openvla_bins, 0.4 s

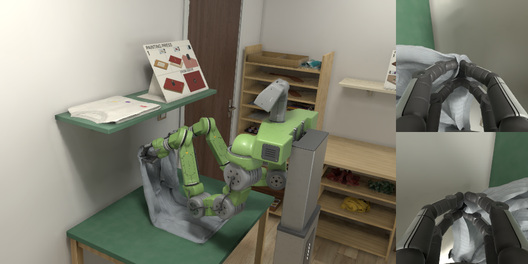R -147 52 2016, -76 33 56, 42 91 4, 0, tips 18 -4 147, 18 12 146, -18 8 148, -18 -7 147. L -254 109 1837, -76 33 56, -42 -91 -4, 0, tips 18 1 147, 18 -15 146, -18 -5 147, -18 4 147. Base. Camera 1854, 5 -94 -33

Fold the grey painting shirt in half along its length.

109 123 139 128 128 128 0 128 128 128 128 128 128 128 128 128 128 128 128 109 123 139 128 128 128 1 128 128 128 128 128 128 128 128 128 128 128 128 106 129 128
